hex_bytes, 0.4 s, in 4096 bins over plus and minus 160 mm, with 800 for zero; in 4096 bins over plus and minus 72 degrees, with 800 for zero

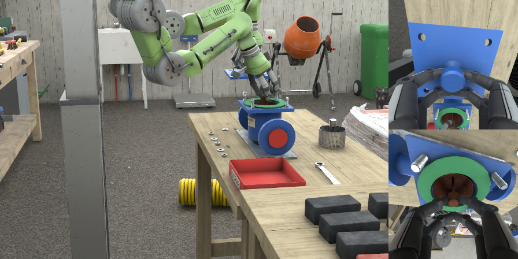R 245 341 1693, 42 89 18, -39 0 92, 16, tips 18 -15 147, 18 17 146, -18 5 143, -18 -5 143. L 201 301 1925, 0 100 0, 99 0 13, 16, tips 17 14 132, 18 -17 132, -18 -5 130, -18 5 129. Base. Camera 1315, 0 26 96, 100 1 0

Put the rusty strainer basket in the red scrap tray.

67F80450A800800800FF68007E381180081A81380082881B8007E5814800800800800800800FD9800800800800800800800800800800800800800800800
